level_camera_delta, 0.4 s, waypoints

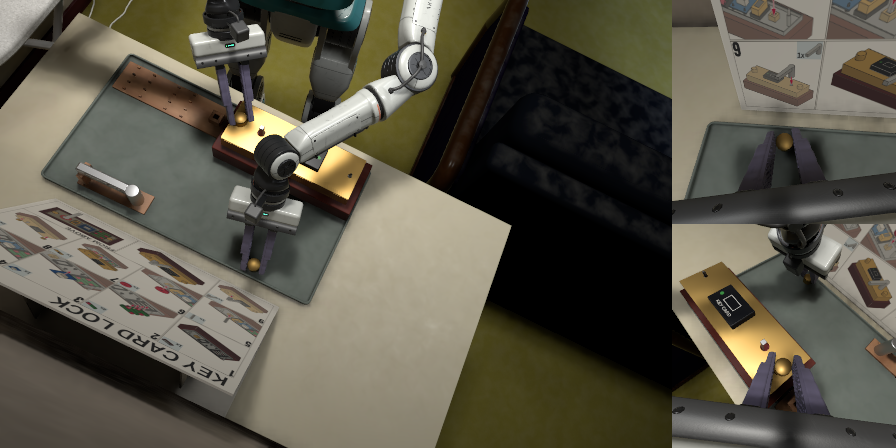R -40 929 513, 17 83 -52, -95 0 -31, 26. L 1 1018 231, -11 84 -53, -98 0 21, 26. Base. Camera 1044, 15 94 30, 99 -16 0

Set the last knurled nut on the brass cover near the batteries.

R500503501501500500490 L580426576500500500490 B500500500
